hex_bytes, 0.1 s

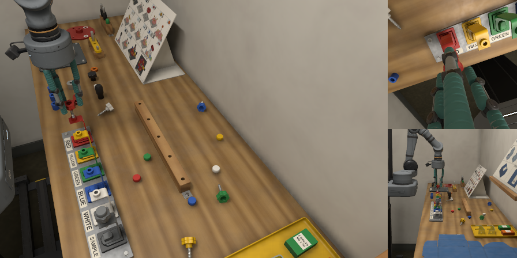R -331 510 630, 0 100 0, 76 0 -65, 42. Base. Camera 672, 3 69 73, 100 -4 0

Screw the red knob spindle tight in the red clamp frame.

8008008008018005C2ABD800800800
